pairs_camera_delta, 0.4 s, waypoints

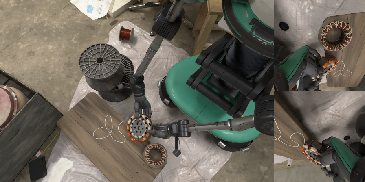R 11 157 1035, -8 95 -29, 40 29 87, 12, tips 16 40 121, 20 69 124, 4 65 124, -12 63 122, -27 69 109. L 69 211 998, -88 1 47, -43 -37 -82, 19, tips 14 -25 124, 20 -66 125, 4 -53 124, -14 -62 120, -27 -56 109. Camera 1181, -2 -43 -90

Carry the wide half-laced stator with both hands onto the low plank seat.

R: position x=+0 y=-3 z=+2 rotation rx=-0.2 ry=+0.5 rz=+0.2 grip=-12 thumb thumb_x=+3 thumb_y=+23 thumb_z=-11 index index_x=+1 index_y=-16 index_z=-5 middle middle_x=+0 middle_y=-10 middle_z=-3 ring ring_x=+0 ring_y=-4 ring_z=-1 little little_x=+0 little_y=-3 little_z=+0 | L: position x=+2 y=+5 z=+2 rotation rx=-0.4 ry=-0.8 rz=-0.3 grip=-13 thumb thumb_x=+0 thumb_y=+1 thumb_z=+0 index index_x=-1 index_y=+0 index_z=+0 middle middle_x=+0 middle_y=+1 middle_z=+0 ring ring_x=-1 ring_y=+0 ring_z=+0 little little_x=+0 little_y=-1 little_z=+0
